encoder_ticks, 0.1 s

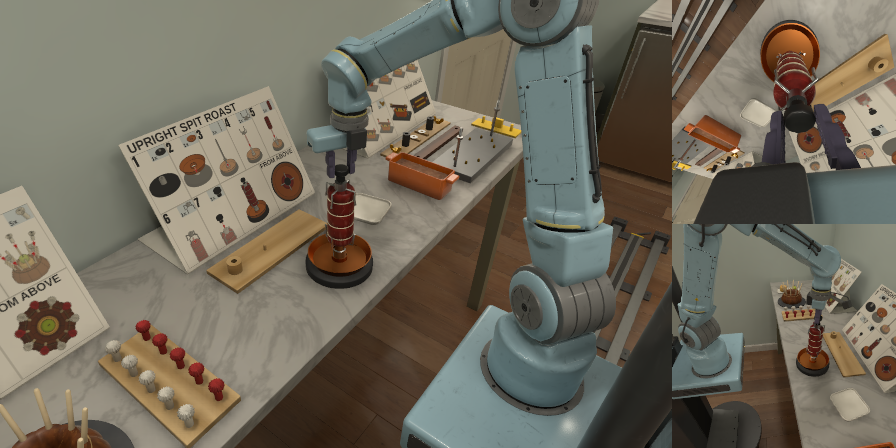R joints 33 18 32 108 -29 68 -166, 494 -51 249, 0 0 -100, 47 88 0, 31. Torso joints 535. Base. Camera 5 611 722, 49 -63 -60, -78 -62 1
2423,2249,2417,3276,1714,2816,156,31,535,0,0,2048

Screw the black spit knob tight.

2392,2236,2378,3286,1735,2808,346,25,535,0,0,2048
